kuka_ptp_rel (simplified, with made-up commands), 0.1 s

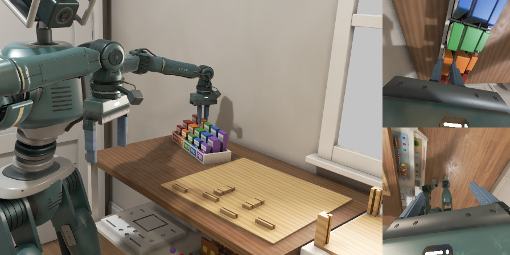R joints 112 54 -92 120 -70 97 -113, 364 -202 303, 0 0 -100, 0 -100 0, 110. L joints 106 99 -117 55 -85 79 -86, 218 758 111, 0 0 -100, -66 -75 0, 18. Torso joints 456. Base. Camera 893 -1001 647, -37 88 -29, 92 39 4

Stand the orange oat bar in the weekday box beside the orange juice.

L: PTP_REL {A1 -0.03, A2 -0.01, A3 -0.03, A4 -0.03, A5 0.06, A6 -0.05, A7 -0.26}
L: GRIP(29.5)
